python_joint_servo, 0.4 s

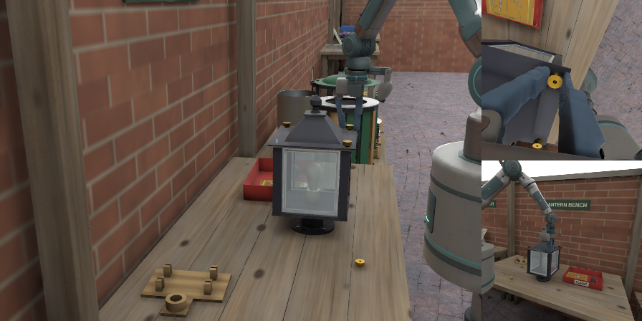R joints 44 34 108 0 37 -140, 412 -365 303, 1 -1 -100, -99 -11 -1, 22. Torso joints 327. Base. Camera 169 1272 684, 34 -90 -29, -94 -35 -1
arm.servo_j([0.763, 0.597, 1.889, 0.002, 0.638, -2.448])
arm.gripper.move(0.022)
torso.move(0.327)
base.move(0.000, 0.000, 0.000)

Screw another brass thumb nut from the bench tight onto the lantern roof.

arm.servo_j([0.739, 0.590, 1.903, -0.004, 0.637, -1.477])
arm.gripper.move(0.019)
